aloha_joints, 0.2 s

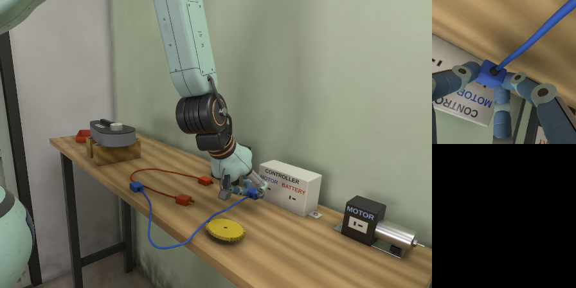R joints 32 38 122 -44 -30 -71, 477 -229 50, 63 -4 -78, 6 100 0, 14, tips 0 -36 146, 5 0 148, -5 0 148. Torso joints 286. Base. Camera -72 -582 335, 74 62 -26, 65 -76 5
[0.560, 0.669, 2.135, -0.764, -0.532, -1.240, 0.10, 0.000, -0.036, 0.146, 0.005, 0.000, 0.148, -0.005, 0.000, 0.148, 0.286, 0.000, 0.000, 0.000]

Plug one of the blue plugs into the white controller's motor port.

[0.531, 0.701, 2.108, -0.657, -0.515, -1.285, 0.24, 0.000, -0.012, 0.137, -0.027, -0.016, 0.119, 0.027, -0.016, 0.119, 0.286, 0.000, 0.000, 0.000]
